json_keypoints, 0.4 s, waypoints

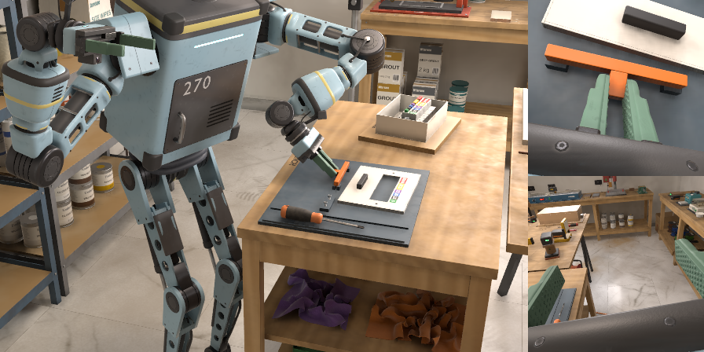R 372 -436 1333, 91 40 -7, 41 -90 15, 110. L 401 157 881, 65 30 -69, 43 -91 1, 15. Base. Camera 1457 -1217 1678, -62 65 -43, 73 69 -1
{"right": {"points": [262.8, -484.0, 1340.7, 345.7, -377.1, 1323.0, 398.9, -494.1, 1342.3]}, "left": {"points": [322.1, 121.1, 964.5, 408.0, 141.6, 881.4, 393.3, 173.0, 881.2]}, "base": [0.0, 0.0, 0.000]}

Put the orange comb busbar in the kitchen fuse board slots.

{"right": {"points": [261.7, -483.3, 1341.8, 344.7, -376.5, 1323.8, 397.8, -493.6, 1343.1]}, "left": {"points": [329.1, 128.7, 1034.5, 412.1, 155.0, 951.4, 403.7, 173.4, 951.2]}, "base": [0.2, -0.1, -0.001]}
